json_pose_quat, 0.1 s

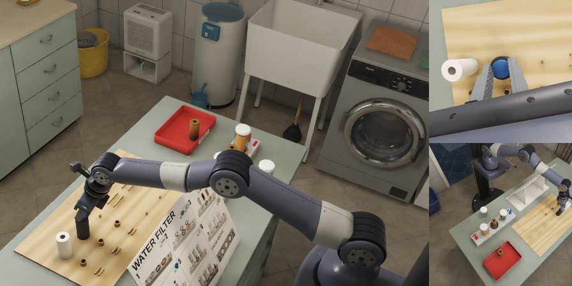R 811 149 112, 40 8 -91, 20 -98 0, 25. Base. Camera 155 884 1198, 27 -72 -64, -90 -43 10
{"arm": {"position": [0.811, 0.149, 0.112], "rotation": [0.022, -0.974, -0.096, -0.205], "gripper": 0.025}, "base": [0.000, 0.000, 0.000]}

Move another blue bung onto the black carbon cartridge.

{"arm": {"gripper": 0.046}}
